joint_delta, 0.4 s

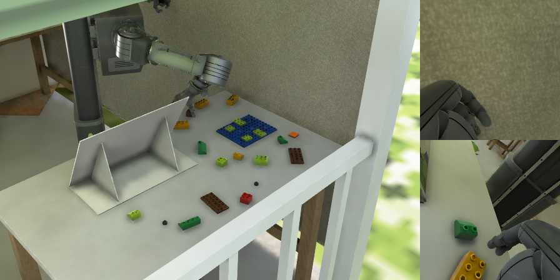R joints 80 35 -118 118 107 -64 -96, 259 -96 55, 0 -1 -100, -98 21 0, 78, tips 13 -6 105, 20 85 106, 5 85 105, -8 34 56, -18 33 50. L joints 70 136 -87 130 51 -23 51, 300 559 272, 31 15 -94, -85 -39 -34, 9, tips 14 -24 91, 14 -55 92, 5 -37 62, -8 -34 56, -18 -33 50. Torso joints 761. Base. Camera -37 -1831 1077, 19 82 -55, 97 -23 0

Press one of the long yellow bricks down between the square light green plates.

R489495494502486503491499t500500500m500500499r500500500l500500500 L500500500500500500500499t500500500i500501500m500500499r500500499l500500500
